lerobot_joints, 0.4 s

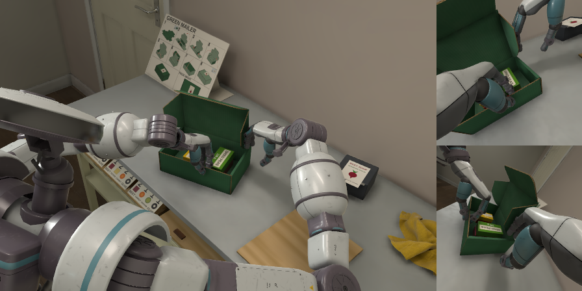R joints 78 48 -36 97 93 -64 -31, 779 -194 134, 10 28 -95, 46 84 29, 61, tips 21 17 153, 30 98 155, 6 99 155. L joints 88 31 -65 120 35 -88 72, 677 -47 82, 2 -18 -98, -100 8 -4, 0, tips 24 -50 152, 34 -67 154, 4 -64 154. Torso joints 393. Base. Camera -271 -556 1059, 70 34 -63, 45 -89 2
{"right_j1.pos": 78.1, "right_j2.pos": 47.8, "right_j3.pos": -36.4, "right_j4.pos": 96.8, "right_j5.pos": 92.8, "right_j6.pos": -64.4, "right_j7.pos": -31.0, "right_grip.pos": 51, "right_thumb_x.pos": 21.4, "right_thumb_y.pos": 16.8, "right_thumb_z.pos": 153.2, "right_index_x.pos": 29.6, "right_index_y.pos": 97.6, "right_index_z.pos": 155.1, "right_middle_x.pos": 6.1, "right_middle_y.pos": 98.9, "right_middle_z.pos": 154.7, "left_j1.pos": 88.2, "left_j2.pos": 31.1, "left_j3.pos": -64.6, "left_j4.pos": 119.9, "left_j5.pos": 34.5, "left_j6.pos": -87.6, "left_j7.pos": 72.3, "left_grip.pos": 0, "left_thumb_x.pos": 24.1, "left_thumb_y.pos": -49.7, "left_thumb_z.pos": 152.3, "left_index_x.pos": 34.4, "left_index_y.pos": -67.3, "left_index_z.pos": 154.3, "left_middle_x.pos": 4.2, "left_middle_y.pos": -64.2, "left_middle_z.pos": 153.6, "t1.pos": 392.8, "forward.pos": 0.0, "left.pos": 0.0, "turn_left.pos": 0.0}

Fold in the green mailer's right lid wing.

{"right_j1.pos": 82.7, "right_j2.pos": 43.9, "right_j3.pos": -40.8, "right_j4.pos": 91.2, "right_j5.pos": 94.7, "right_j6.pos": -75.7, "right_j7.pos": -43.6, "right_grip.pos": 52, "right_thumb_x.pos": 21.5, "right_thumb_y.pos": 16.8, "right_thumb_z.pos": 153.2, "right_index_x.pos": 30.1, "right_index_y.pos": 98.6, "right_index_z.pos": 154.9, "right_middle_x.pos": 6.1, "right_middle_y.pos": 99.0, "right_middle_z.pos": 154.6, "left_j1.pos": 87.1, "left_j2.pos": 31.0, "left_j3.pos": -65.7, "left_j4.pos": 118.6, "left_j5.pos": 33.7, "left_j6.pos": -86.6, "left_j7.pos": 72.1, "left_grip.pos": 0, "left_thumb_x.pos": 26.5, "left_thumb_y.pos": -82.3, "left_thumb_z.pos": 137.0, "left_index_x.pos": 28.9, "left_index_y.pos": -46.3, "left_index_z.pos": 144.6, "left_middle_x.pos": 6.2, "left_middle_y.pos": -53.3, "left_middle_z.pos": 148.8, "t1.pos": 391.9, "forward.pos": -0.1, "left.pos": 0.1, "turn_left.pos": 0.0}
